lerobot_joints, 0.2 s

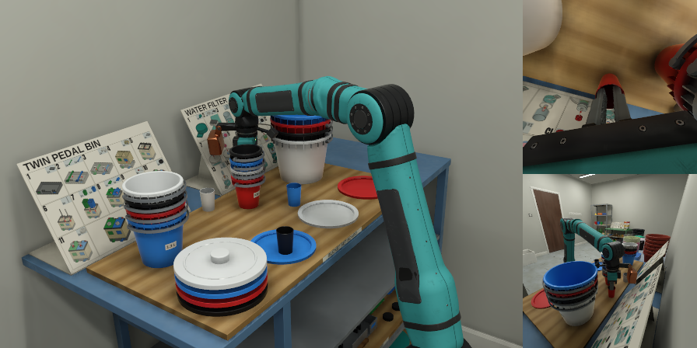R joints 18 16 86 0 78 -48, 777 -237 76, -1 0 -100, -50 87 1, 12. Camera -248 1043 722, 56 -74 -37, -80 -59 -4
{"j1.pos": 18.4, "j2.pos": 16.0, "j3.pos": 86.5, "j4.pos": 0.1, "j5.pos": 77.7, "j6.pos": -48.3, "grip.pos": 11}

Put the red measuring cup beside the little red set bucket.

{"j1.pos": 18.3, "j2.pos": 16.0, "j3.pos": 86.8, "j4.pos": 0.1, "j5.pos": 77.4, "j6.pos": -48.3, "grip.pos": 13}
